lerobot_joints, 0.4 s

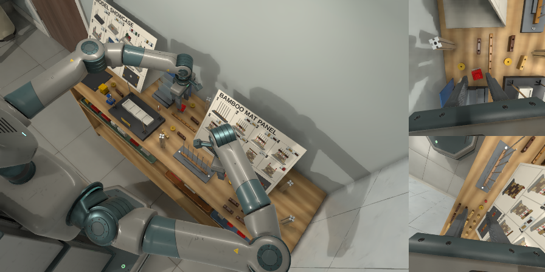R joints 126 74 -116 129 -85 97 -48, 438 -438 190, 3 -16 -99, 98 19 0, 52. L joints 92 -3 -98 60 -84 84 -29, 679 -103 79, -1 1 -100, -100 3 1, 52. Torso joints 630. Base. Camera 73 -467 1141, 42 15 -89, 50 -86 9
{"right_j1.pos": 125.7, "right_j2.pos": 74.2, "right_j3.pos": -116.4, "right_j4.pos": 129.3, "right_j5.pos": -85.1, "right_j6.pos": 96.7, "right_j7.pos": -48.4, "right_grip.pos": 40, "left_j1.pos": 91.9, "left_j2.pos": -3.4, "left_j3.pos": -98.3, "left_j4.pos": 60.3, "left_j5.pos": -84.2, "left_j6.pos": 83.8, "left_j7.pos": -28.7, "left_grip.pos": 40, "t1.pos": 630.1, "forward.pos": 0.0, "left.pos": 0.0, "turn_left.pos": 0.0}

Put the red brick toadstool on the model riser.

{"right_j1.pos": 125.7, "right_j2.pos": 74.1, "right_j3.pos": -116.4, "right_j4.pos": 129.3, "right_j5.pos": -85.1, "right_j6.pos": 96.7, "right_j7.pos": -48.3, "right_grip.pos": 40, "left_j1.pos": 91.2, "left_j2.pos": -3.3, "left_j3.pos": -98.7, "left_j4.pos": 60.7, "left_j5.pos": -84.8, "left_j6.pos": 83.0, "left_j7.pos": -28.6, "left_grip.pos": 40, "t1.pos": 630.2, "forward.pos": 0.0, "left.pos": -0.1, "turn_left.pos": 0.0}
